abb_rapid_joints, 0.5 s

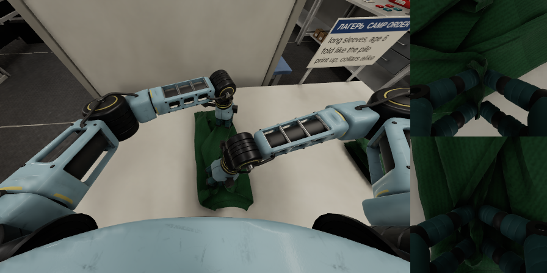R joints 90 38 -110 139 -108 65 8, 261 -42 27, -2 21 -98, 10 -97 -21, 1, tips 19 -10 129, 19 7 129, -19 8 129, -19 -9 129. L joints 77 3 -85 74 -109 77 51, 508 -94 49, 16 -19 -97, 93 -31 21, 0, tips 18 10 129, 19 -6 127, -19 -8 128, -19 7 129. Torso joints 641. Base. Head 0 57. Camera 123 -1 527, 54 0 -84, 0 -100 0
T_ROB_R: MoveAbsJ [89.5,37.5,-109.9,139.1,-107.9,65.1,8.3], vmax, fine, tool0;
T_ROB_R: g_MoveTo 1.4;
T_ROB_R: Set_thumb [18.6,-10.3,129.4];
T_ROB_R: Set_index [18.6,7.2,128.7];
T_ROB_R: Set_middle [-18.6,8.4,129.0];
T_ROB_R: Set_ring [-18.6,-9.0,129.2];
T_ROB_L: MoveAbsJ [76.9,3.4,-84.9,73.6,-108.6,76.7,50.6], vmax, fine, tool0;
T_ROB_L: g_MoveTo 0.0;
T_ROB_L: Set_thumb [17.9,10.0,128.7];
T_ROB_L: Set_index [18.6,-6.2,127.0];
T_ROB_L: Set_middle [-18.6,-8.2,128.3];
T_ROB_L: Set_ring [-18.6,7.5,128.6];
Set_torso [641.2];
Set_base [0.0,0.0,0.0];
Set_head [0.0,57.3];

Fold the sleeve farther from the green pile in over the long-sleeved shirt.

T_ROB_R: MoveAbsJ [90.1,39.4,-109.9,140.2,-107.3,65.2,7.2], vmax, fine, tool0;
T_ROB_R: g_MoveTo 26.0;
T_ROB_R: Set_thumb [18.6,-21.3,131.4];
T_ROB_R: Set_index [18.6,20.8,131.5];
T_ROB_R: Set_middle [-18.6,20.8,130.8];
T_ROB_R: Set_ring [-18.6,-22.0,131.2];
T_ROB_L: MoveAbsJ [76.9,3.4,-84.9,73.6,-108.7,76.7,50.6], vmax, fine, tool0;
T_ROB_L: Set_thumb [18.6,-9.3,118.4];
T_ROB_L: Set_index [18.6,18.3,111.5];
T_ROB_L: Set_middle [-18.6,20.0,109.9];
T_ROB_L: Set_ring [-18.6,-20.7,110.2];
Set_base [0.0,-0.1,0.0];
